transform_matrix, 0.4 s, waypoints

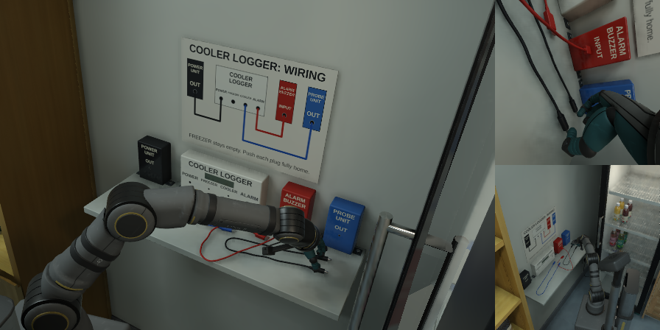R 352 -513 26, -5 -46 -88, 99 -10 0, 14, tips 14 21 91, 14 58 91, 5 36 62. Base. Camera -459 -454 746, 85 15 -51, 21 -97 7
matrix: 0.090 0.995 -0.048 0.352 0.880 -0.103 -0.463 -0.513 -0.466 -0.001 -0.885 0.026; gripper: 0.014; thumb: 0.014 0.021 0.091; index: 0.014 0.058 0.091; middle: 0.005 0.036 0.062
base: 0.000 0.000 0.000

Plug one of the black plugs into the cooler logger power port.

matrix: 0.104 0.993 -0.055 0.353 0.878 -0.118 -0.464 -0.513 -0.467 0.001 -0.884 0.000; thumb: 0.014 0.021 0.090
